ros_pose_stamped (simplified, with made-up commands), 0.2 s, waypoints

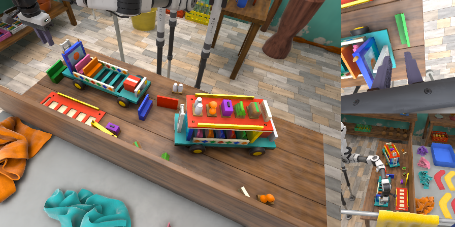R 660 -480 204, -1 0 -100, -6 -100 0, 24. Base. Camera 1186 201 721, -56 -12 -82, -30 95 6
pose: {position: {x: 0.6604, y: -0.4797, z: 0.2038}, orientation: {x: -1.000, y: 0.031, z: 0.004, w: 0.001}}
gripper: {position: 0.0241}
base: {forward: 0.0000, left: 0.0000, turn_left: 0.000}

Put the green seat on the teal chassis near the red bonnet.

pose: {position: {x: 0.6682, y: -0.5013, z: 0.1563}, orientation: {x: -1.000, y: 0.028, z: -0.002, w: -0.001}}
base: {forward: 0.0002, left: 0.0003, turn_left: 0.000}
